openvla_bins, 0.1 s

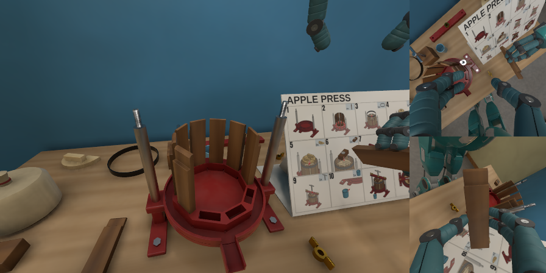R 320 31 234, -84 54 9, -53 -84 9, 31, tips 0 -24 144, 12 25 146, -12 25 146. L 178 -119 169, 9 73 68, 85 29 -43, 48, tips 0 33 146, 12 -32 147, -12 -32 147. Base. Head 0 28. Camera 344, 0 -88 -47

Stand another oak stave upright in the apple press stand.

126 117 127 98 134 142 34 128 128 128 128 128 128 128 128 128 148 130 124 128 104 103 97 128 128 128 128 128 128 128 128 128 128 128 128 128 128
